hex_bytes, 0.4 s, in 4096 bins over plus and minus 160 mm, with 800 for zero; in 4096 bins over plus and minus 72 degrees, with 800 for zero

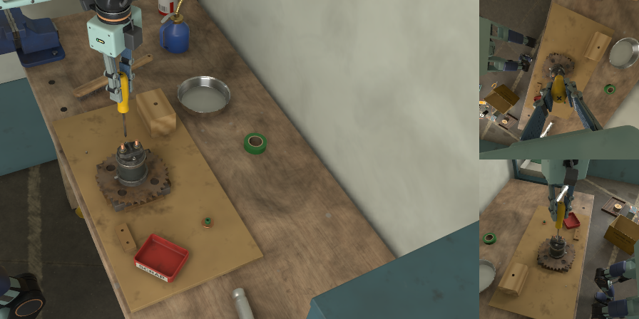R -182 818 883, -1 100 0, 45 1 89, 26. Camera 1125, 6 76 65, 100 -8 0

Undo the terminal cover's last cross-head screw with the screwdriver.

7CD7EB7F48057FDD11FFF
